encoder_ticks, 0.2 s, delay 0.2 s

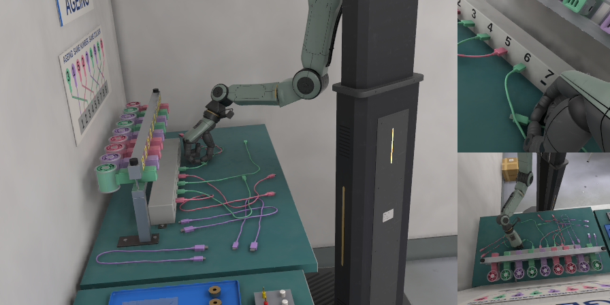R joints -29 4 81 35 -67 -53, 403 328 -3, -15 3 -99, 23 97 0, 0, tips 22 46 128, 25 64 130, 8 53 89, -13 48 79. Torso joints 779. Base. Camera -1086 1090 713, 80 -47 -38, -53 -84 -7
1713,2090,2970,2444,1284,1441,0,22,46,128,25,64,130,8,53,89,-13,48,79,779,0,0,2048

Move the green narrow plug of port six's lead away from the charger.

1713,2085,2998,2437,1263,1456,0,23,50,126,26,59,129,8,53,82,-13,48,73,779,0,0,2048
